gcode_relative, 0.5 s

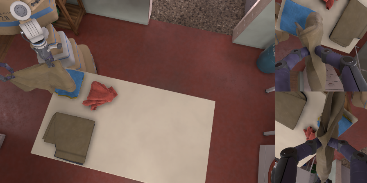R 477 -42 368, 16 31 -94, -99 0 -17, 4, tips 0 -3 144, 0 17 144. L 478 165 370, 26 -9 -96, 97 0 26, 2, tips 0 -4 143, 0 -23 145. Base. Camera 979 471 1263, -26 8 -96, 28 96 0

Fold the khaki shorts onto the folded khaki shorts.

T1 G91 G1 X0.3 Y0.1 Z-0.1 A0.0 B0.0 C0.0 S0.0
T2 G91 G1 X0.3 Y0.2 Z-0.2 A0.0 B0.0 C0.0 S0.3
M100 (base) 49.1 -120.5 17.7
